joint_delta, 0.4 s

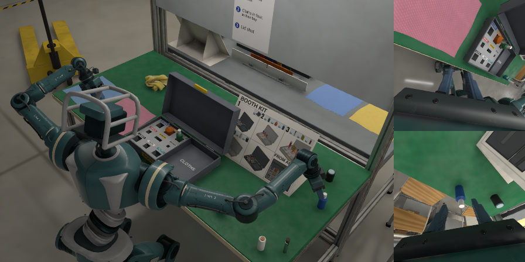R joints 109 85 -94 64 -108 83 -148, 406 -734 915, 24 -34 -91, 82 57 0, 56. L joints 139 75 -119 99 -49 94 -152, 392 330 993, 0 -47 -88, 1 -88 47, 30. Torso joints 245. Base. Camera -728 -761 2094, 68 35 -65, 46 -89 1

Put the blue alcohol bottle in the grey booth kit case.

R528485444468515468492500 L500500501500500500500500 B500500500
